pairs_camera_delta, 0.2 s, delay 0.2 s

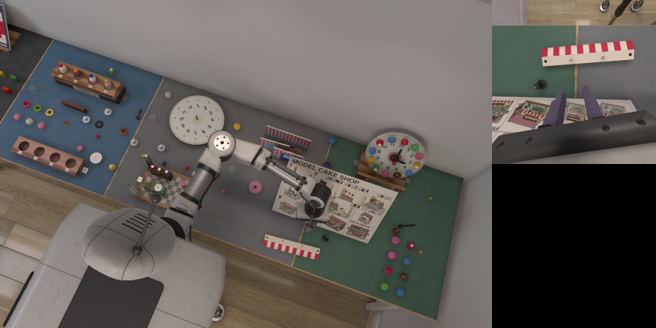R 228 229 1580, -6 56 83, -99 -11 0, 30. Base. Camera 1643, 3 -35 -94

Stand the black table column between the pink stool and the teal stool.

position x=+71 y=+30 z=+8 rotation rx=+2.7 ry=+5.2 rz=+11.4 | base forward=+0 left=+0 turn_left=+0.0
